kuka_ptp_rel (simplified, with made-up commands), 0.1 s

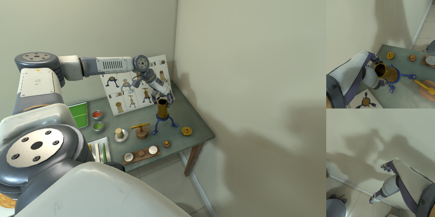R joints 10 138 50 138 -54 85 -84, 289 -200 516, 0 0 -100, 87 -50 0, 96, tips 15 -12 123, 21 106 124, 4 106 125, -13 107 122, -28 104 102. L joints 82 77 -96 96 118 -53 -58, 496 366 183, -1 1 -100, -44 90 1, 53, tips 15 -13 125, 24 -81 126, 7 -81 125, -10 -40 66, -21 -39 58. Torso joints 772. Base. Head 39 47. Camera 111 50 683, 53 42 -74, 62 -78 0

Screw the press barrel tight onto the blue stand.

R: PTP_REL {A1 0.00, A2 0.06, A3 0.04, A4 -0.01, A5 0.04, A6 -0.01, A7 0.02}
L: PTP_REL {A1 0.14, A2 1.15, A3 -0.54, A4 2.85, A5 -7.12, A6 3.24, A7 12.12}
